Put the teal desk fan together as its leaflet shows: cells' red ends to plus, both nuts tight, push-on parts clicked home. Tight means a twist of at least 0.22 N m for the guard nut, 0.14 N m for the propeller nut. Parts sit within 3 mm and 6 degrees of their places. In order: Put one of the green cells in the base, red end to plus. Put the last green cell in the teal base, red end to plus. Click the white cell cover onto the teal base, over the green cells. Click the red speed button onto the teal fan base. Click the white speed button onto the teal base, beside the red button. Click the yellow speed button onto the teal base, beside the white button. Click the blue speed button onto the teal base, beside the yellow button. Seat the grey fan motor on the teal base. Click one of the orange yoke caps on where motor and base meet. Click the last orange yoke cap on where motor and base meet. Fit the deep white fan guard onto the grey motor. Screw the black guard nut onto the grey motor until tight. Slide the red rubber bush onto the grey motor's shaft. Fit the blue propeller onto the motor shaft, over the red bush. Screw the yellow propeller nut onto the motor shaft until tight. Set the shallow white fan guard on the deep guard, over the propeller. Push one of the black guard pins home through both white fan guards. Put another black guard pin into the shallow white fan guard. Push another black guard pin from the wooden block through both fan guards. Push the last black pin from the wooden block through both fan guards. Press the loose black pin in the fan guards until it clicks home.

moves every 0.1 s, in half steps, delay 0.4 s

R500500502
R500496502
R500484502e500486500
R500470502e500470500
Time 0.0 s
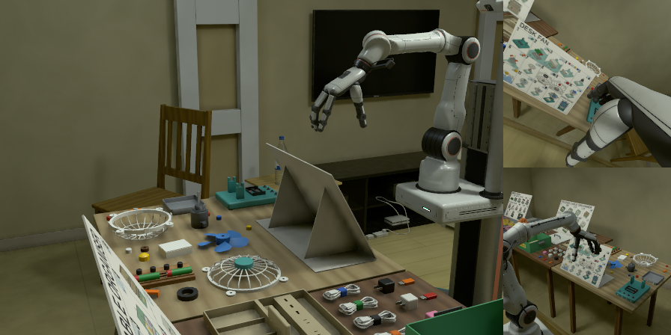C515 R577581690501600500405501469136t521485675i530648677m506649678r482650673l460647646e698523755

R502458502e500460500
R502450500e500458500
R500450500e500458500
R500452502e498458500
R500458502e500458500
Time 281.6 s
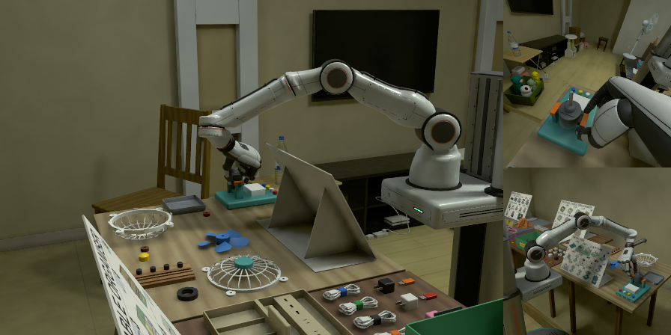C515 R489634703486592537591498540026t522533677i522598678m510563590r486560582l468559574e566537657

R502478500m500501503r500500503
R502462500r500500503
R502452500r500499502l501500501
R502456500m500500501
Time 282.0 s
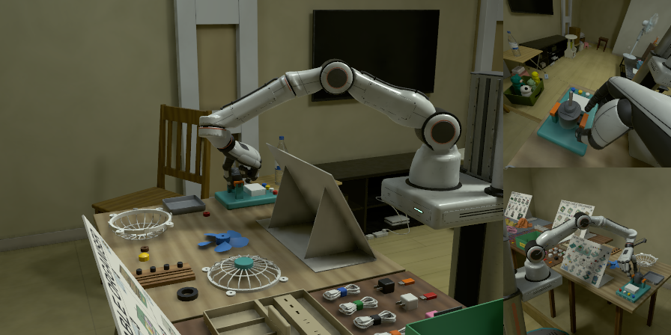C515 R489633703486592537591498540028t522532677i522601678m509561603r486557590l469556580e566537657

R504472500m500500501r500499501
R502484500
R502494500
hold
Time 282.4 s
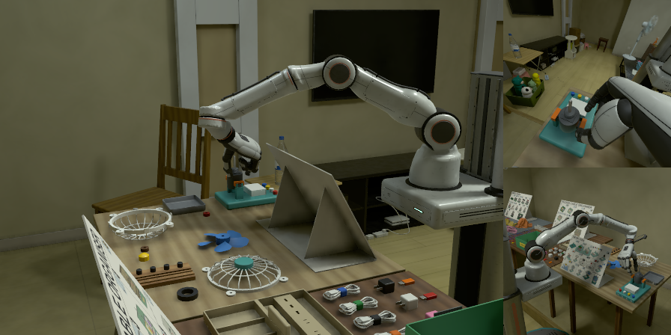C515 R489624703485592537591498541028t521532677i521601678m509562605r486558593l470556584e568533656

hold
hold
Rt500495501i500507502m499500506
Rt499481503i502520503m498507532
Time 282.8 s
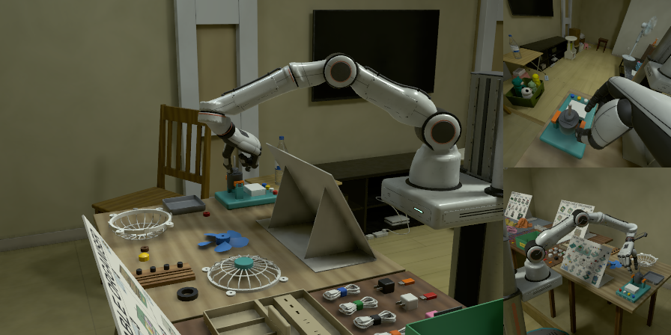C515 R489623703486592537591498540028t521532677i521601678m509562605r486557594l470556584e568532656

Rt500466501i506535501m497539562
Rt500462497i507533498m499572561
Rt501471495i507524496m502570536
Rt500484497i507513497m502548510
Rm502522501
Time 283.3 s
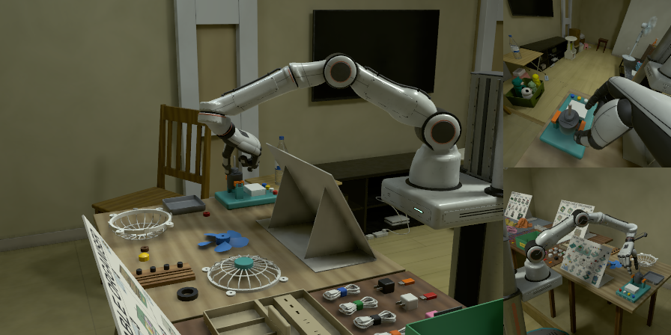C515 R489623703486592537591498540062t521513679i524623681m507570642r486557594l470556584e568532656

Rt500499500
hold
hold
Rm500501500
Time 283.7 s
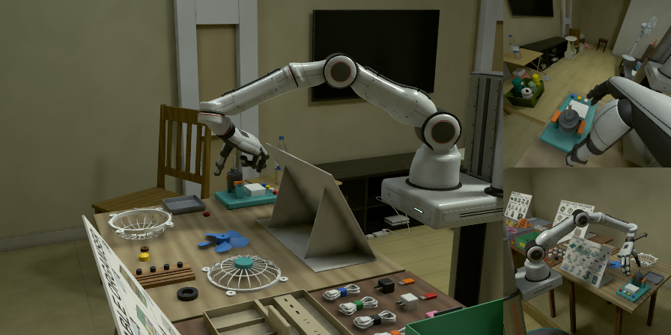C515 R489623703486592537591498540136t521484675i532647677m508643678r486557594l470556584e568532656

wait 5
R502490496500494500500t500508501i500494501m500497499
R503478492498486498500t500513501i500488501m500492499
R505456484498474496500t500516501i500486501m500488500
R506438478498462494500t500513500i500488500m500487500
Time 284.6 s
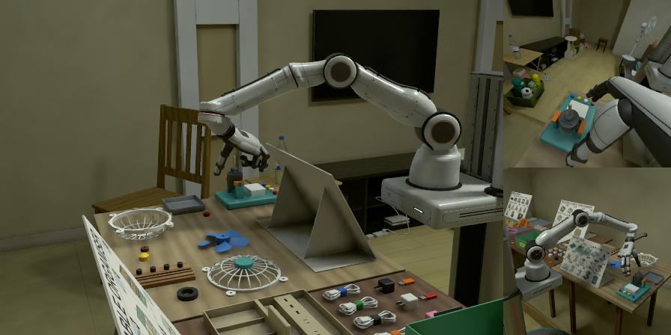C515 R489623703486592537591498540136t521485675i534649677m509649678r486557594l470556584e568532656

R504420470498450494500t500513500i500489500m500487500
R504412468499442492500t500514500i500489500m500488500
R504408468499442492500t500515500i500489500m500488500
R502408466501442492500t500512500i500489500m500488500
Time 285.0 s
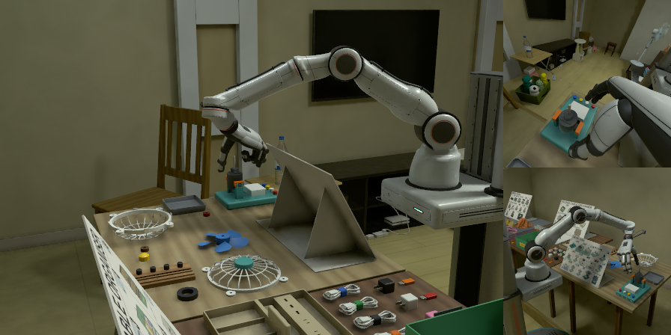C515 R489615700482593533582496557111t522502677i534633678m509637678r486557594l470556584e575523654

R502410466503440490500t500510500i500489500m500488500
R500418468503442490500t500509500i500488500m500488500
R496432470503442492500t500508500i500488500m500488500
R492450469502442494500t500508500i500488500m500488500
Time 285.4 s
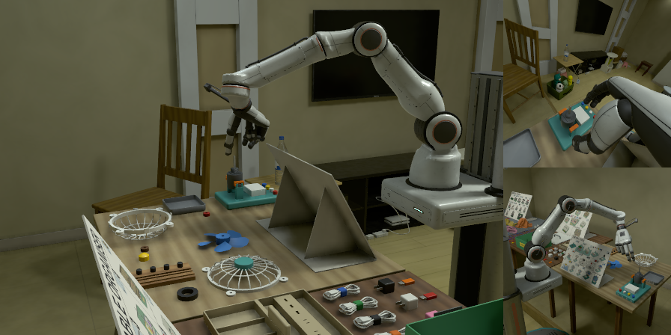C515 R489598693475594523554494584083t522517677i534620678m509623678r486557594l470556584e588509651

R490466467504442494500t500508500i500487500m500488500
R486476467506440494500t500509500i500494500m500489500
R482488469506442494500t500508500i500494500m500495500
R478496470506442496500t500503500m500495500
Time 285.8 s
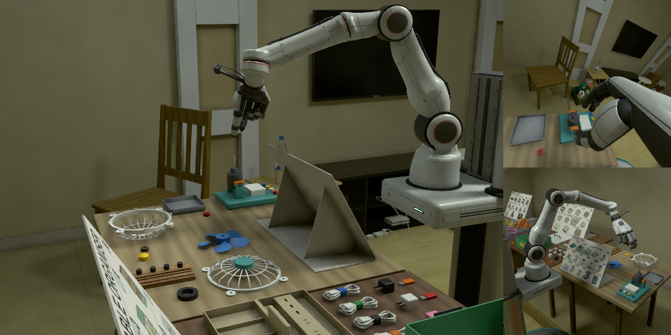C515 R488581685474596512505489599053t521529677i534603678m509605678r486557594l470556584e608497650

R474500470506440498500t500499500i500499500m500501500
R470498470506440498500t500507498i499495499m500495499r500500498l500500499
R462498471506442498500t500502500i500499500m500499500r500501500l500500501
R456500473504442500500t500506499i500496499m500497499r500500499l500500499
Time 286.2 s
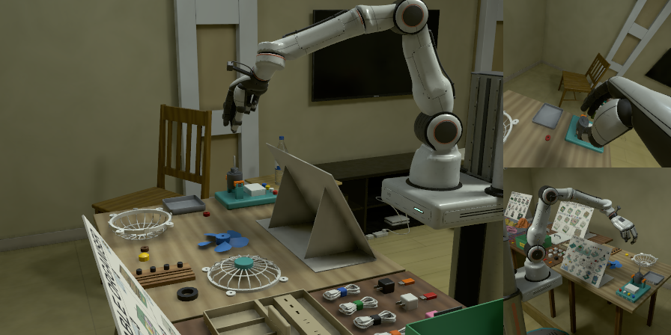C515 R483578677475597505460485591035t522538677i534594678m509595678r486557594l470556584e617493651

R458504477504448500500t501513497i499494498m500494498r500501496l500501497
R461506479504454502500t500498501i500502500m500501501r500500501l501500500
R463510481504458504500r500500502
R467516486502464504500t499491502l500500502
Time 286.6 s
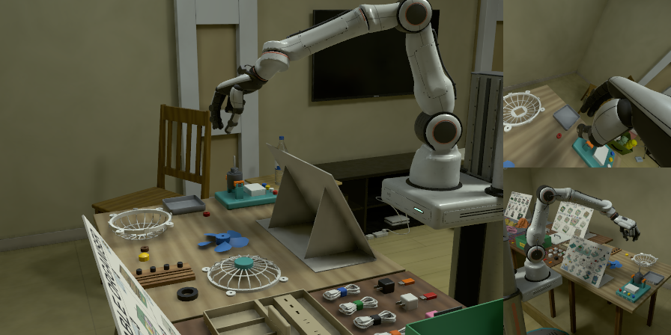C515 R476578671477597500428483567029t522541676i533591678m509592677r486557593l470555584e619492652

R469518488502470504500m500501500l500500501
R471520488502472504500
R473522488500474502500
R473530490500474502500
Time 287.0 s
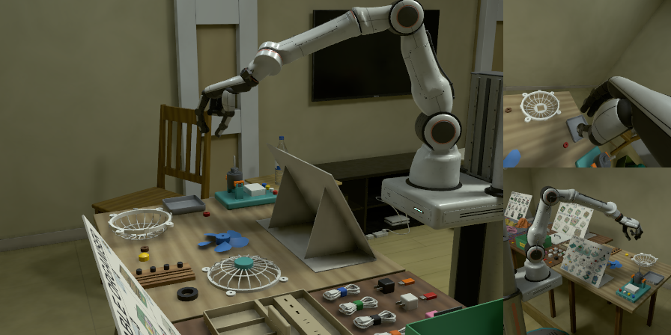C515 R467581665478597496408480535031t521540677i533593678m509593678r486557594l470556584e613494655

R471538490500474504500
R471542490500474504500
R471542488500474504500
R469548486500472504500
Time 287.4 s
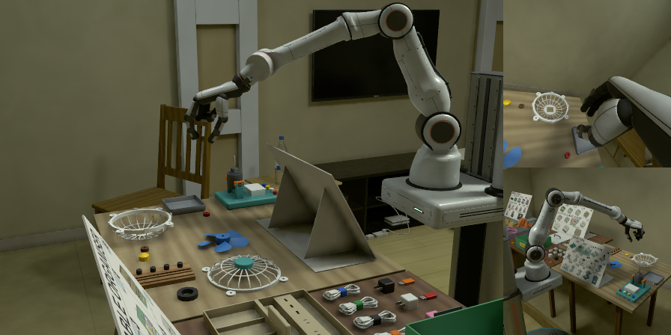C515 R461585663478597494404479517032t521540676i533593678m509593678r486557594l470556585e608497656

R465554485502472504500
R461558485500470504500
R455570483500464506500
R447584480500456506500
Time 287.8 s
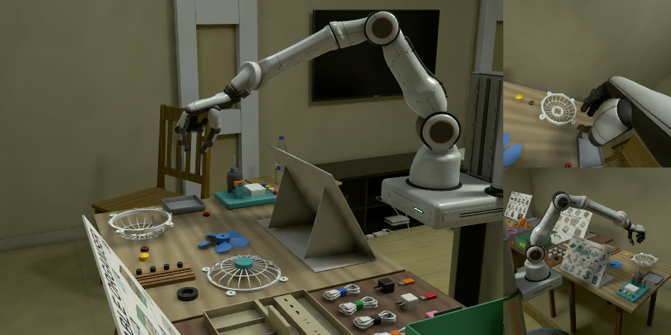C515 R455594660478597491403477496032t521540676i533593678m509593678r486557594l470556585e599502659

R443590478500454506500
R445582482499458508500
R453576483497462508500
R459568485498466506500
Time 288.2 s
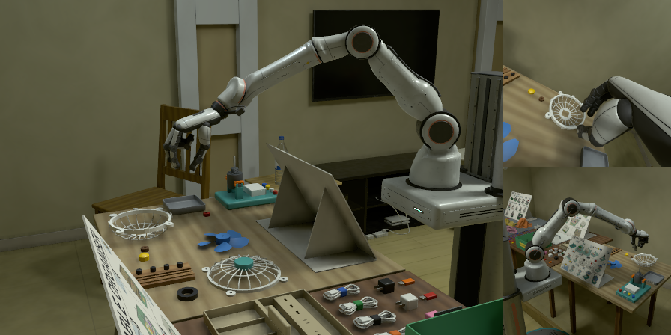C515 R444611656478597488409476466032t521540676i533593678m509593678r486557594l470556585e581517664

R465558485498472506500
R475544488498478506500
R484528493496486504500
R494512498
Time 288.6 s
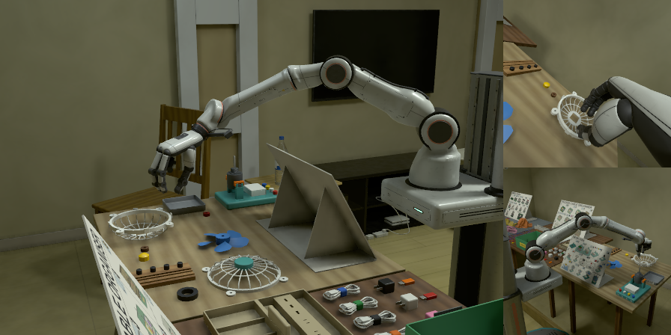C515 R434625652479596483422473443032t521540676i533593678m509593678r486557594l470556585e568535667

hold
hold
hold
hold
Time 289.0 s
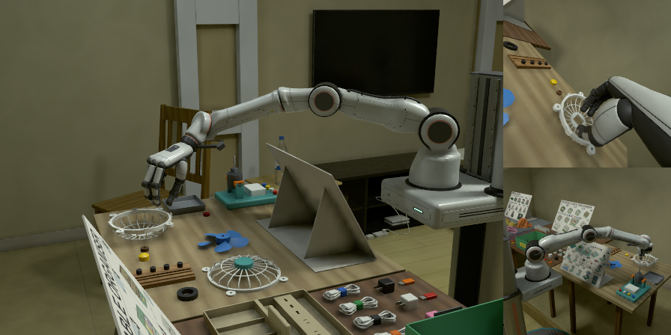C515 R429634650480596480432471432032t521540676i533593678m509593678r486557594l470556585e560556670

hold
B500498500
B501489500
B502477500
R502498504500500500500 B502468500
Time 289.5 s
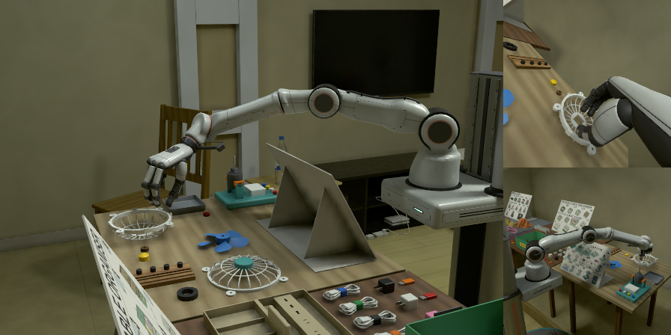C515 R429634650479596479432470433032t521540676i533593678m509593678r486557594l470556585e560557670

B502471500
B501484500
hold
R505496490
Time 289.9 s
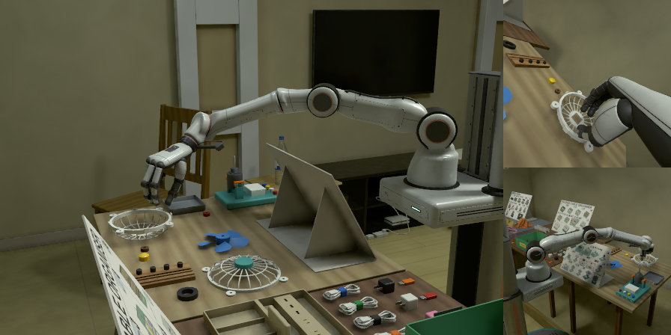C515 R427634656479596479432471433032t521540676i533593678m509593678r486557594l470556585e557557678

hold
hold
hold
hold
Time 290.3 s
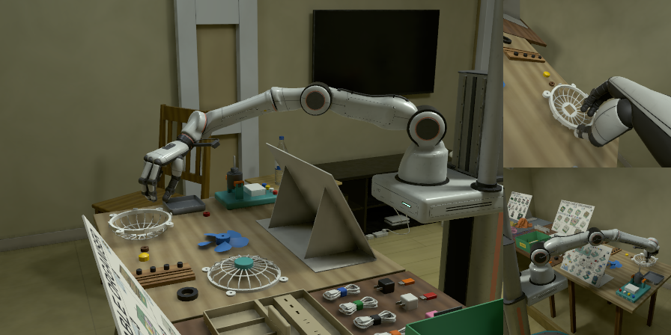C515 R424634662479596479432470433032t521540676i533593678m509593678r486557594l470556585e555557682

hold
R509506493
R515516487
R520530479
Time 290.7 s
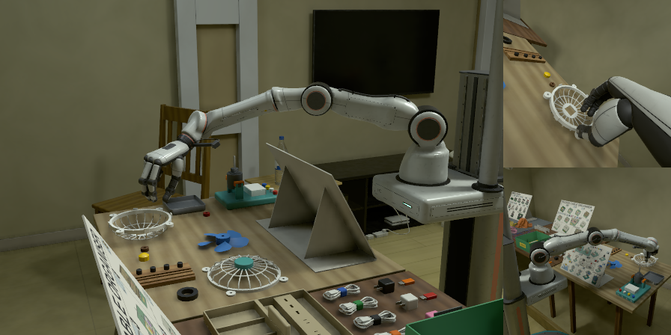C515 R424634662479596479432471433032t521540676i533593678m509593678r486557594l470556585e555557681

R524540478
R517542483
R509534493
R504526498
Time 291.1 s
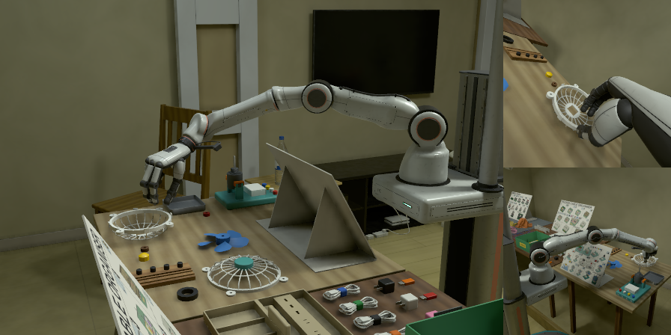C515 R426637660479596479432470433032t521540676i533593678m509593678r486557594l470556585e556555681

R502516498
hold
hold
Rt500503500i500498500m500497500
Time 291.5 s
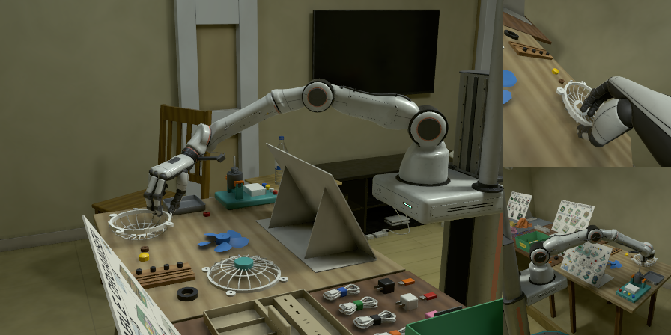C515 R429646657479596479432471433032t521540676i533593678m509593678r486557594l470556585e556554680

R504498500t500505500i500496500m500495500
Rt500505500i500496500
Rt500504500i500496500m500495500
Rt500504500i500496500m500495500
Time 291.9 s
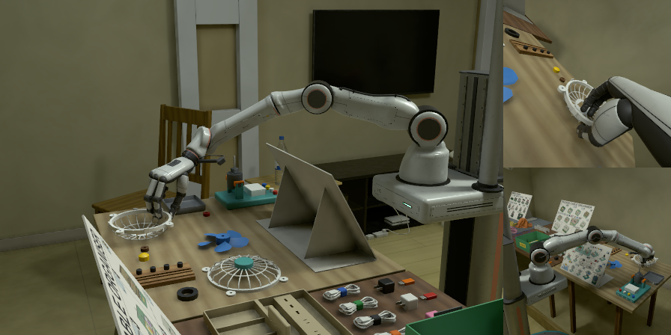C515 R429647657479596479432471433032t521540676i533593678m509593678r486557594l470556585e555555680

Rt500504500i500495500m500495500
Rt500504500i500495500m500495500
Rt500504500i500495500m500495500
Rt500504500i500495500m500495500
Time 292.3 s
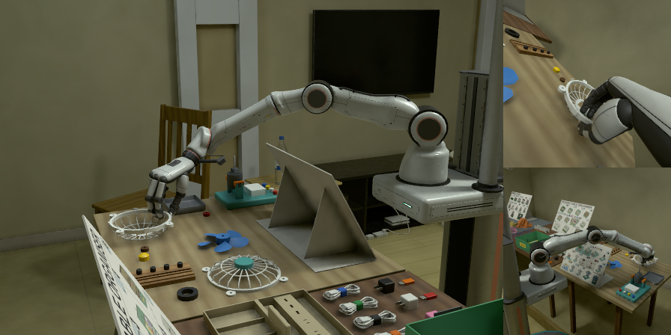C515 R429647657479596479432471433020t521546677i533588678m509587678r486557594l470556585e555555680

Rt500504500i500495500m500495500
Rt500505500i500495500m500495500
Rt499500500i500497500m500500499
Rt500506498i499498499m500498498r500500499l500500499
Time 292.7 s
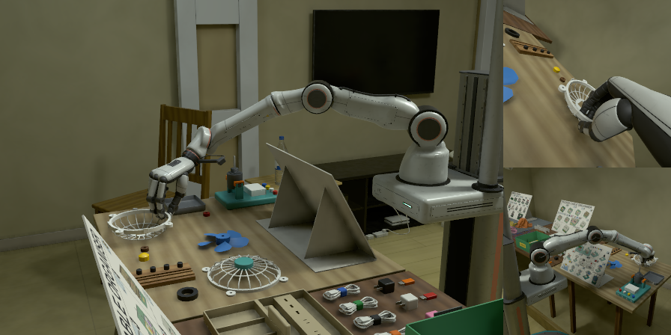C515 R429647657479596479432471433009t522550677i534582678m509580678r486557594l470556585e555555680

Rt501512496i499496498m500495497r500500496l500500496
Rt502517494i499494497m499493497l501501496
Rt502515495r500500496l501501496
Rt501515495i498493497m499493497r500500496l501501496
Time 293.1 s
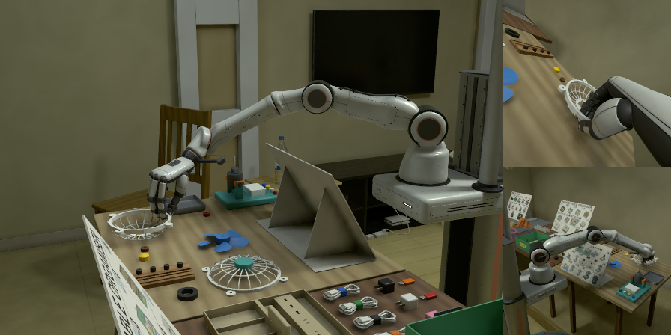C515 R429647657479596479432471433006t521551677i534578679m509578678r486557594l470556585e555555680

Rm500492497r500500496
Rr500501496l500501497
Ri499493498r499501496l500501497
R510494503
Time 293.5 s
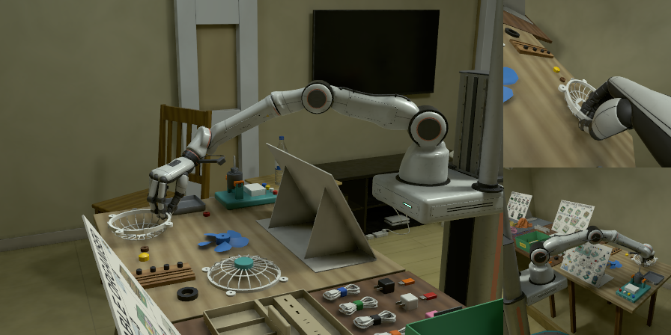C515 R429647657479596479432471433003t522554676i534578678m508577678r486557589l470557579e555555680

R520492505r499501496l500501497
R537492513
R553496516
R561496518r500502498l500501499
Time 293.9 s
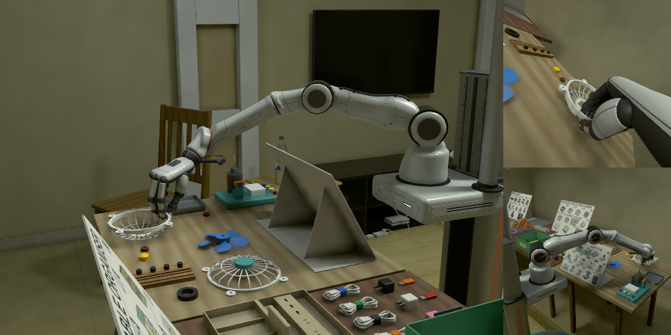C515 R429647657479596479432471433003t521553676i533578678m509577678r486558584l470558576e555555680

R563498519
R563498521
R563500521500498498500
R563498521
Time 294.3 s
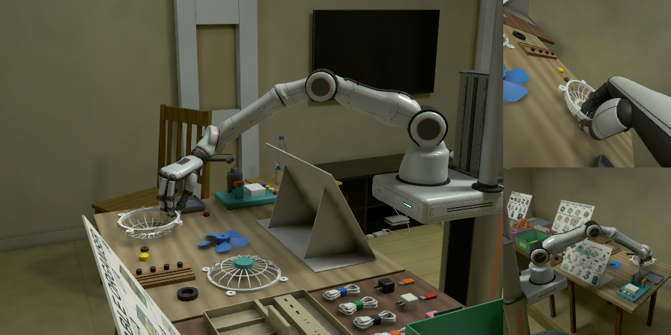C515 R439646661478595479432470433003t521553676i533578678m509577678r486559581l469559573e560543681

R557498518
R543502511
R526504506t501511497i499495498m499494497r500501499
R512504503t500504499i500498499m500498499
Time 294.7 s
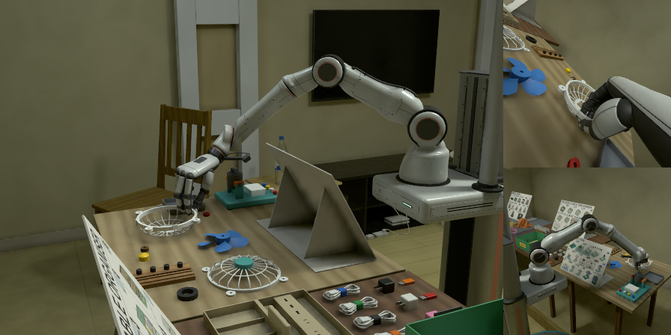C515 R450646665478595480432470433003t521553676i533578678m509577678r486560580l469560573e564535683

Rt500499500i500501500m500501500r500499500
Rt500499500i500502500r500499500
Rt500498500i500502500m500502500
Rt500498500i500502500m500502500
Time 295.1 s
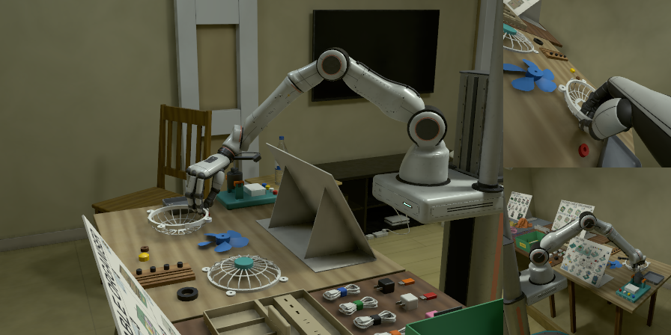C515 R458647667479596480432470433004t521553677i534578678m509577678r486561579l469560573e568529685

Rt500495500i500506500m500507500r500500502l500499502
Rt500490500i500511500m500512500r500499502l500500504
Rt500491500i500511500m500512500r500498508l500498505
Rr500499506l502497508
Rr500499504
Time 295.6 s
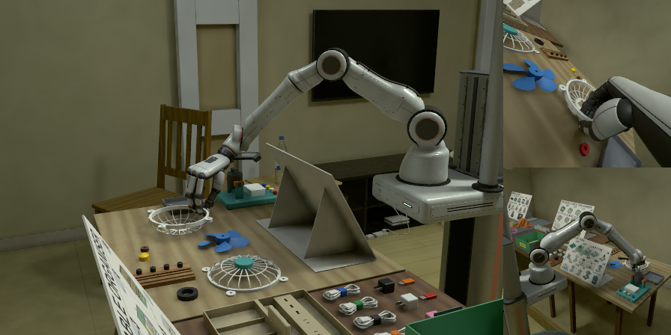C515 R458647667479596479432471433009t521550677i534581678m509580678r486560580l469560573e568530685

Rr500500503l501498504
Rr500500503l500500503
Rr500500503l500500502
Rr500500503
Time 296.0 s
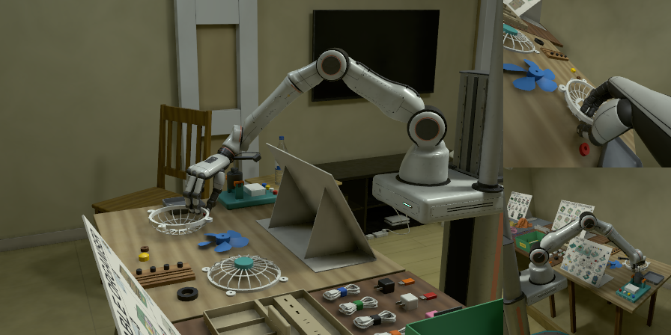C515 R458647667479596479432471433030t521541677i534592678m509593678r486558587l469557579e568530685

Rr500500503l501500501
Rr500500503
R502494500
R502484500
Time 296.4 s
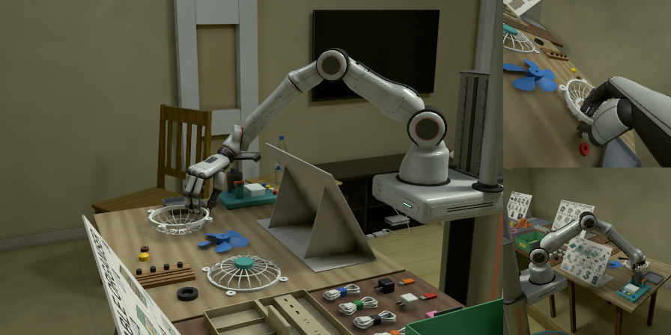C515 R458647667479596479432471433032t521540677i534593678m509593678r486558591l469556584e568530685

R502472498
R502460498
R502446500
R502424500
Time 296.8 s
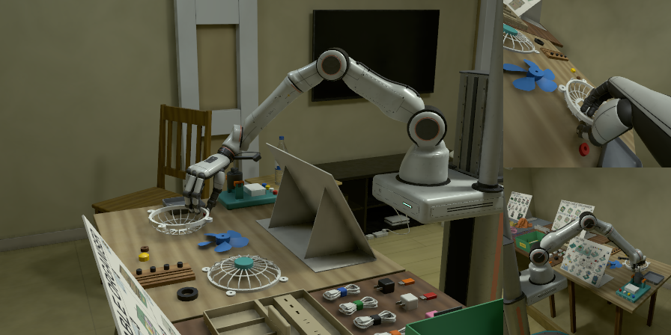C515 R458646667479596479432471433032t521540677i534593678m509593678r486557594l470556585e569529685

R502406500
R504392498500506498500
R504388496502514496500
R504402494504532494500
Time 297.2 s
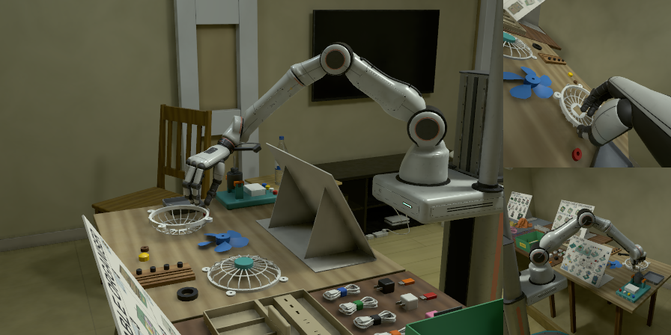C515 R458635667479596479432471433032t521540677i534593678m509593678r486557594l470556585e573523684

R505424492505548492500
R505450492505550492500
R504474494507546492500
R504488494507542492500
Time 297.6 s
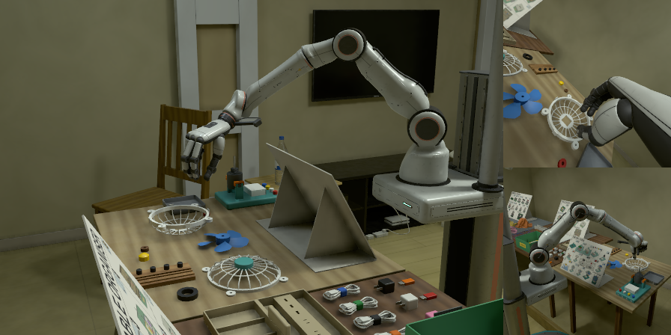C515 R458614667479596482426472438032t521540677i534593678m509593678r486557594l470556585e580514681

R502492494504536494500
R502494496504530496500
R502500498502526496500
R502498498502522496500
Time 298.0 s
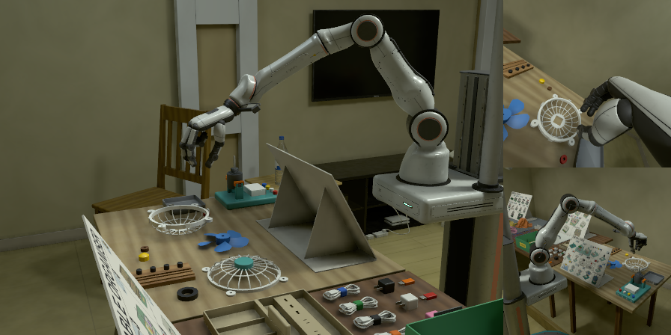C515 R459606667481598492407479468032t521540677i534593678m509593678r486557594l470556585e591504673

R502498498502520496500
R502498498502520496500
R502500498502520496500
R502500498502520496500
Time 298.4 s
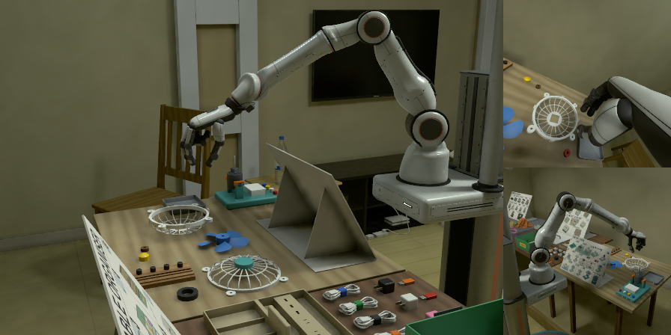C515 R459605666484599497402484491032t521540677i534593678m509593678r486557594l470556585e595501668

R502500500500522496500
R502500500500526494500
R502500498500534494500
R500498498501542492500
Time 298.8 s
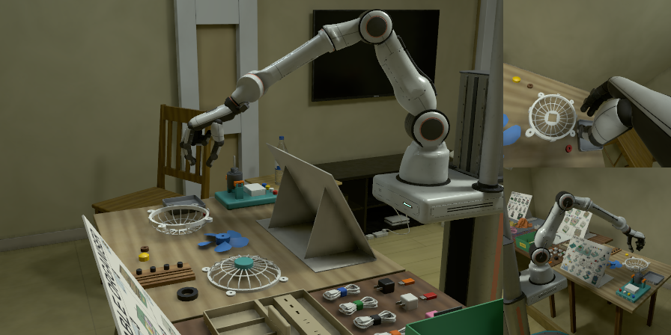C515 R459605666486599500401486504032t521540677i534593678m509593678r486557594l470556585e595501666

R500498498499548490500
R500498500497556490500
R502500500497562490500
R504500498495562490500
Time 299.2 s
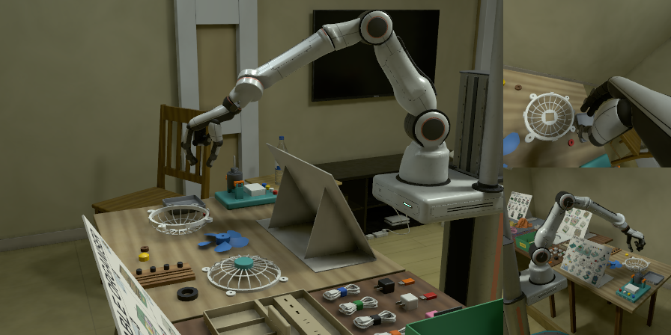C515 R460605665491600502405491530032t521540677i534593678m509593678r486557594l470556585e594502663

R504502498493562489500
R504504500493562491500
R504510498491562491500
R506516498489564491500
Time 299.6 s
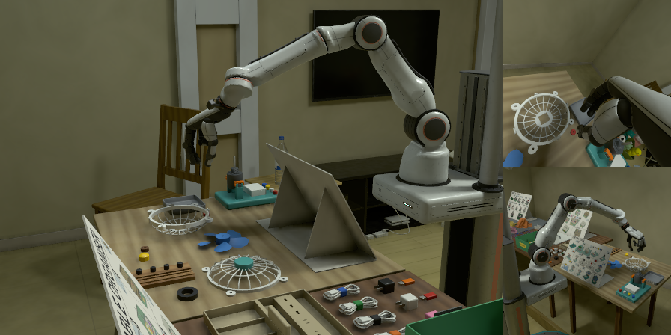C515 R460605665498600500423498564032t521540677i534593678m509593678r486557594l470556585e589505659

R506522498488562493500
R508530499488562495500
R508540499488562495500
R508554499486562497500
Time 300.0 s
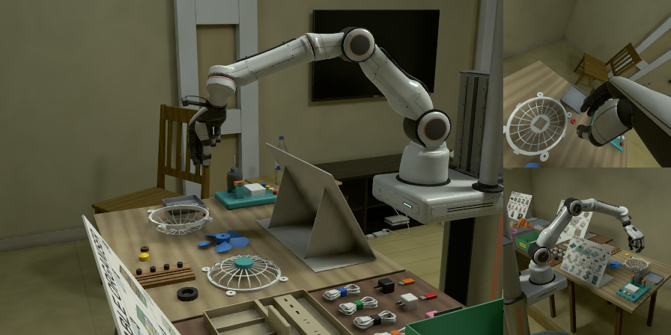C515 R460606665501600492461507592032t521540677i534593678m509593678r486557594l470556585e579513656

R510564499486560499500
R512570499486562501500
R510568499488560503500
R508560499490554505500
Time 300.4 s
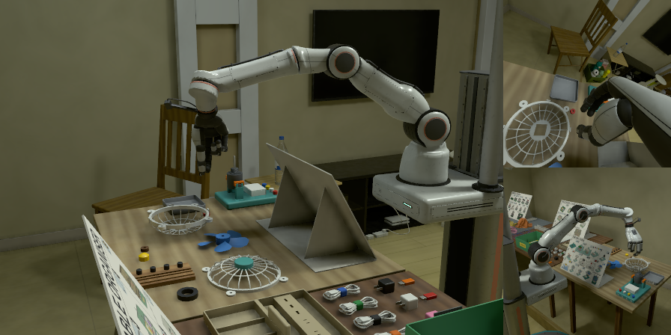C515 R461612664497599484507516598032t521540677i534593678m509593678r486557594l470556585e569526654

R508550499490546505500
R508534499492532503500
R506520498496520502500
R504508498
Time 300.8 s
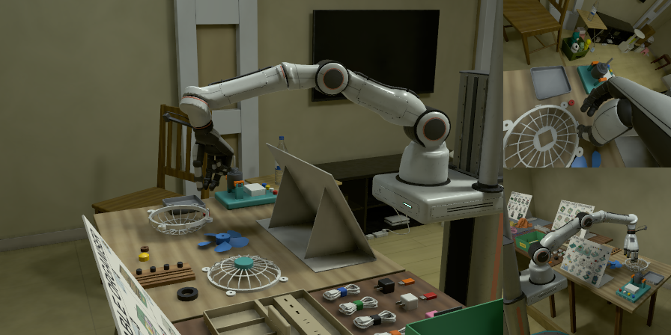C515 R462628663485597479554526580032t521540677i534593678m509593678r486557594l470556585e560539657

hold
hold
R502498502
hold
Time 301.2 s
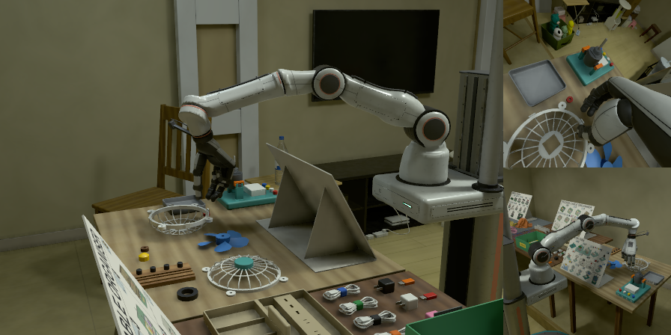C515 R462634663479596479566529569032t521540677i534593678m509593678r486557594l470556585e559541658

hold
hold
R498506506
R491516513
R482532523
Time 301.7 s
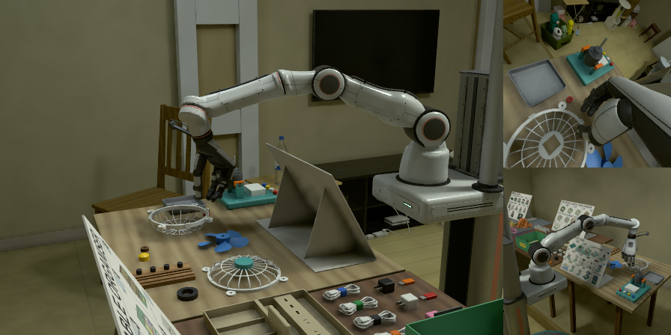C515 R462634663480596479566529569032t521540677i534593678m509593678r486557594l470556585e559542658

R478542526
R485544519
R495536508
R500524502
